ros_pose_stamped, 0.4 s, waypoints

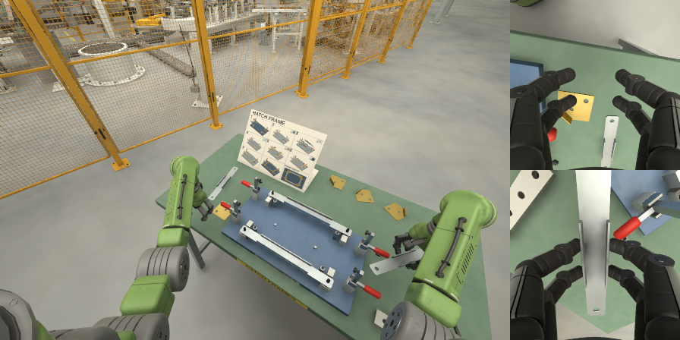R 413 -453 1032, 0 0 -100, 94 34 0, 26, tips 19 -21 146, 18 21 146, -18 21 146, -18 -21 146. L 586 263 951, -1 0 -100, 38 93 0, 45, tips 18 31 146, 18 -30 146, -18 -31 146, -18 31 146. Base. Camera 116 4 1674, 71 5 -70, 6 -100 0
right_pose: {position: {x: 0.4133, y: -0.4527, z: 1.0320}, orientation: {x: -0.576, y: -0.818, z: 0.002, w: 0.000}}
right_gripper: {position: 0.0259}
right_thumb: {thumb_x: 0.0189, thumb_y: -0.0206, thumb_z: 0.1463}
right_index: {index_x: 0.0184, index_y: 0.0213, index_z: 0.1463}
right_middle: {middle_x: -0.0184, middle_y: 0.0211, middle_z: 0.1460}
right_ring: {ring_x: -0.0184, ring_y: -0.0210, ring_z: 0.1459}
left_pose: {position: {x: 0.5859, y: 0.2635, z: 0.9506}, orientation: {x: -0.192, y: -0.981, z: 0.001, w: 0.003}}
left_gripper: {position: 0.0450}
left_thumb: {thumb_x: 0.0183, thumb_y: 0.0306, thumb_z: 0.1464}
left_index: {index_x: 0.0184, index_y: -0.0304, index_z: 0.1463}
left_middle: {middle_x: -0.0184, middle_y: -0.0310, middle_z: 0.1463}
left_ring: {ring_x: -0.0184, ring_y: 0.0311, ring_z: 0.1465}
base: {forward: 0.0000, left: 0.0000, turn_left: 0.000}

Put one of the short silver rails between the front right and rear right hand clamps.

right_pose: {position: {x: 0.4552, y: -0.3645, z: 1.0690}, orientation: {x: -0.365, y: -0.931, z: 0.001, w: 0.001}}
right_gripper: {position: 0.0114}
right_thumb: {thumb_x: 0.0188, thumb_y: -0.0013, thumb_z: 0.1386}
right_index: {index_x: 0.0184, index_y: -0.0055, index_z: 0.1353}
right_middle: {middle_x: -0.0184, middle_y: -0.0045, middle_z: 0.1354}
right_ring: {ring_x: -0.0184, ring_y: 0.0044, ring_z: 0.1351}
left_pose: {position: {x: 0.5856, y: 0.2639, z: 0.9506}, orientation: {x: -0.192, y: -0.981, z: 0.001, w: 0.002}}
left_gripper: {position: 0.0454}
left_thumb: {thumb_x: 0.0183, thumb_y: 0.0308, thumb_z: 0.1464}
left_index: {index_x: 0.0184, index_y: -0.0301, index_z: 0.1462}
left_middle: {middle_x: -0.0184, middle_y: -0.0311, middle_z: 0.1463}
left_ring: {ring_x: -0.0184, ring_y: 0.0309, ring_z: 0.1465}
base: {forward: -0.0001, left: 0.0001, turn_left: 0.000}
